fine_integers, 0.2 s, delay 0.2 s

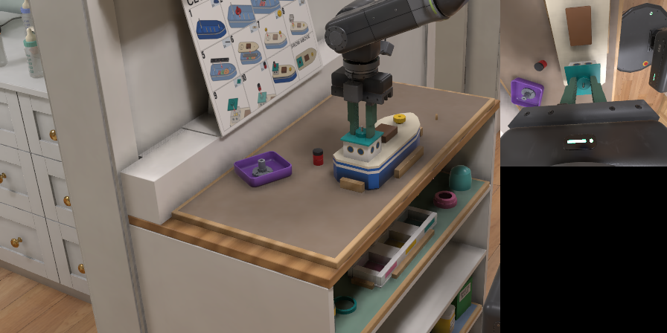R 468 -113 127, 0 0 -100, -99 15 0, 25. Base. Camera -49 1303 857, 43 -77 -47, -89 -44 -8
46757,-11329,12729,-20424,23850,39,2484,0,0,0

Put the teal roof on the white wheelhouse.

46787,-11329,12478,-20432,23857,65,3984,3,6,1
